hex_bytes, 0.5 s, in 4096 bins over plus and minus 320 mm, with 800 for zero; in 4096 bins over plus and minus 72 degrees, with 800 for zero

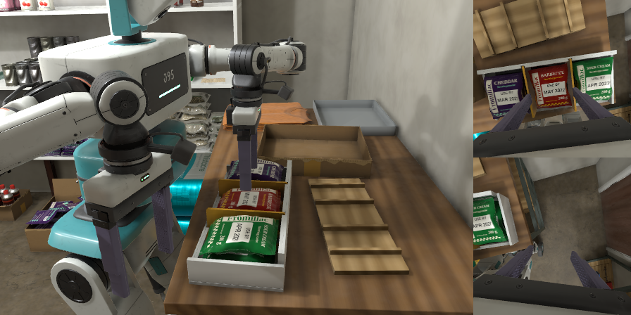R -150 392 497, 0 100 0, -44 0 -90, 97. L 17 415 845, 0 100 -2, -15 -2 -99, 107. Base. Camera 560, -1 40 91, 100 3 0

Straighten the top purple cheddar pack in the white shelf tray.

8008008008008008003D87F04E08708008008002AF800800800
